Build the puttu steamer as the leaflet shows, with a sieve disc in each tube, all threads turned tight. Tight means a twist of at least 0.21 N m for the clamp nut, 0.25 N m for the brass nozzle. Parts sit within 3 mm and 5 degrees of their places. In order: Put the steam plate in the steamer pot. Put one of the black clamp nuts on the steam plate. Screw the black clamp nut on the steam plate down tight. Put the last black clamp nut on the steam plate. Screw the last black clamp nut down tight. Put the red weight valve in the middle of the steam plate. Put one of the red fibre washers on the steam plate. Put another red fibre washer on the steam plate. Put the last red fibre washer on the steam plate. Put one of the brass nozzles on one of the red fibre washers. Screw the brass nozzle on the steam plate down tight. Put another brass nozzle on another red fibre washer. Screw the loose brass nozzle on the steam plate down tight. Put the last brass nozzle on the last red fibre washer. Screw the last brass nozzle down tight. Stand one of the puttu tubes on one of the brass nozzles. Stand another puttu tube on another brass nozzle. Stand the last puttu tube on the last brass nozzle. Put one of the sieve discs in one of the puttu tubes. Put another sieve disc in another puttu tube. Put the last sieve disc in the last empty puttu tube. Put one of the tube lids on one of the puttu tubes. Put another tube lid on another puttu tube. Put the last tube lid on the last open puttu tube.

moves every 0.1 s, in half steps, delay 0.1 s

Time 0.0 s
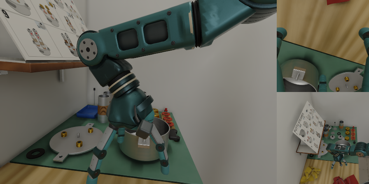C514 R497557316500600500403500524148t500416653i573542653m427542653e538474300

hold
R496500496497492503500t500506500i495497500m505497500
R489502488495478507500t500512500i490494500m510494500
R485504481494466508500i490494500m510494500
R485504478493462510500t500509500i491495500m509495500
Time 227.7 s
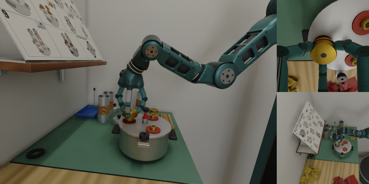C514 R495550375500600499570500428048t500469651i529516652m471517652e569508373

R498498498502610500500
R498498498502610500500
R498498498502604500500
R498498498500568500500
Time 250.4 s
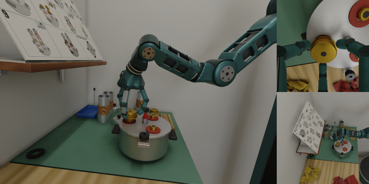C514 R495551374501600500582499442056t500465652i533519652m469518652e573511375

R500500502500434502500t500504500i496498500m504498500
R500500502500472502500i499500500m499500500
Rt500503499i496498499m504497499
R500502500500508498500t500506498i491495497m510494497
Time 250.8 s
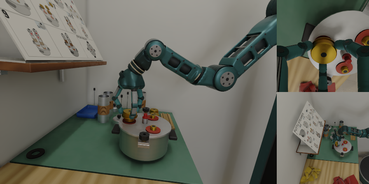C514 R495551374500600500598500478051t500468652i530517652m470517653e575513378

R500502500500546498500t500509497i487493496m514492495
R500500500500584500500
R500500500500604500500
R500500498500608500500
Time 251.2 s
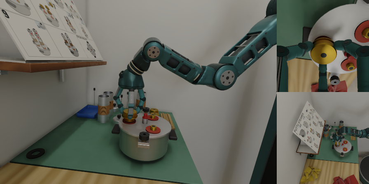C514 R495551374500600500582500443048t500469652i529517652m471517652e572510374

R500500498500610500500
R498500498502610500500i489494496
R498500498502610500500
R498498498502604500500t500506498i491495497m509495497
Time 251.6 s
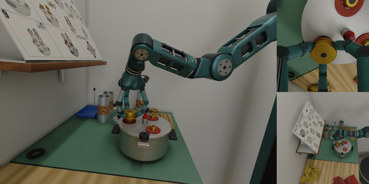C514 R495552375500600500519500402048t500469652i529517652m471517652e562498370

R498498498500568500500t500502499i497498499m503498499
Rt500499500i500500501m499500500
Rt500499500i501500500m499501500
R498498498500492500500t500499500i501501500m498501500
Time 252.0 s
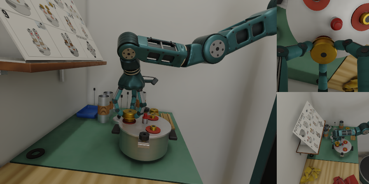C514 R495552375500600500479500402051t500467652i530518653m471517652e556490370

R498500498498456500500t500498500i501501499m497502500
R500502498498416498500t500497500i502501500
R502502500500394498500
R502500502502390500500i501501500
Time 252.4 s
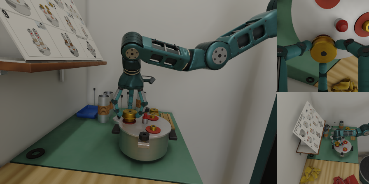C514 R495552374500600499508499400056t500465652i532519652m468518652e561497370

R502500502500390502500t500498500
R502500502500392502500t500502500i498499500m502499500
R500500502500392500500t500504500i496498500m504498500
R500500502500398500500
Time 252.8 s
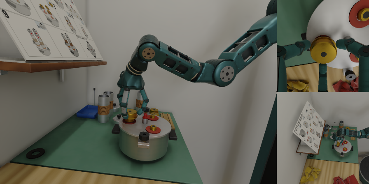C514 R495551374500600500581500442057t500464652i532519652m468518652e573511375

R498500502498434500500t500504500i496498500m504498500
R500502502498474500500t500500501i499500500m500500501
R500502500500496500500t500503500i495497499m505497499
R500502500500508500500t500506498i490494497m510494497
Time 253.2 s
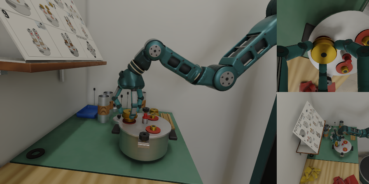C514 R495551374500600500597500478052t500468653i530517653m469518653e575513378

R500502500500544500500t500509496i487493495m513492495
R500500500500582500500t500508497
R500500500500604500500
R500500498502610500500i489494496
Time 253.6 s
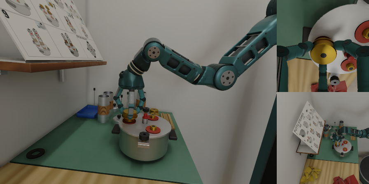C514 R495552375500600500582500443048t500469652i528516652m471517652e572510374

R500500498502612500500
R498498498502610500500
R498498498500610500500
R498498498500602500500
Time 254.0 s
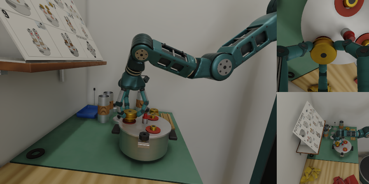C514 R496552375500600500519500402048t500469652i529517652m471517652e562498370

R498498498502568500500
hold
hold
R496498499498500500500
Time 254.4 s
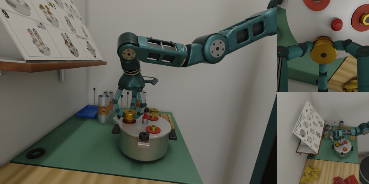C514 R496552375500600501479501402048t500469652i529517652m471517652e556490370

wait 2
Rt500506498i491495497m508495497
Rt500502499i497498499m503498499
Rt500499500i501500500m499500500
R496498499500492500500t500499500i501501500m499501500
R496498499498456500500t500498500i501501500m498501500
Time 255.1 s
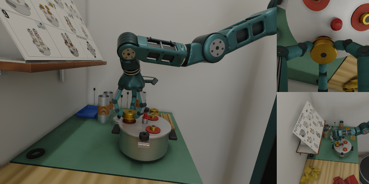C514 R495552375500600500479500402051t500468652i530517652m471517652e556490370

R498500498498416500500t500498500i501501500m498501500
R502502500500396500500t500497500i501501500m498501500
R502500502500390500500
R502500502500390500500t500499500
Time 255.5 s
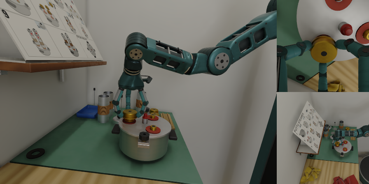C514 R495552374500600500536500407056t500465652i533519652m469518652e566504372

R502500502500390500500t500502500i498499500m502499500
R502502502500390502500t500504500i496498500m504498500
R500500502500400502500
R500500502500434502500t500504500i496498500m503498500
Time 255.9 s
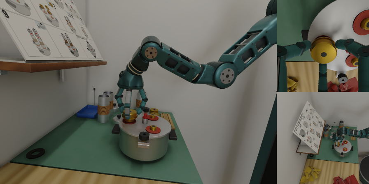C514 R495552374500600500591500459052t500467652i531518652m470517652e574513377

Rt500500501i499500500m501500500
Rt500502499i495497498m505497498
R500502500500508498500t500506498i490495497m510494497
R500502500500544498500t500509497i487493496m513492496
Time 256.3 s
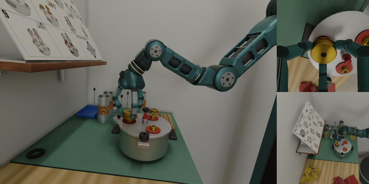C514 R495551374500600500597500477050t500468652i529517652m470517652e575513378

R500502500500582500500
R500502500500604500500
R500500498500608500500
R498500498500610500500
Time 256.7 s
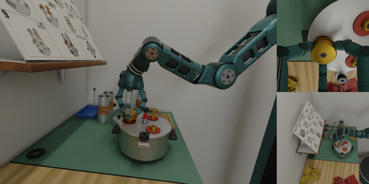C514 R495552375500600499570500428048t500469652i529516652m471517652e570508373

R498500498502610500500m512493496
R498500498502610500500
R498500498500604500500t500506498i491495497m509495497
R498500498500568500500t500502499i497498499m503498499
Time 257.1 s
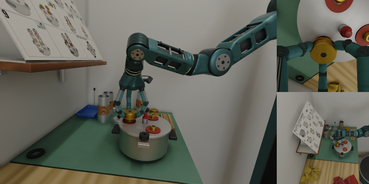C514 R496552375500600500509500400048t500469652i529517652m471516652e562498370

R496500499500528498500t500499500i501500500m499500500
Rt500499500m499501500
R498500498498490500500t500498500i501501500m498501500
R498500498498454500500t500498500i501501500m497501500
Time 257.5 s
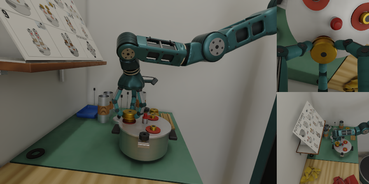C514 R495552375500600500479500402052t500467652i531518652m470517652e556490370

R500500498500418500500t500497500i502501500m497502500
R502500500500396500500i502501500
R502500502500390500500
R500500502500390500500t500499500
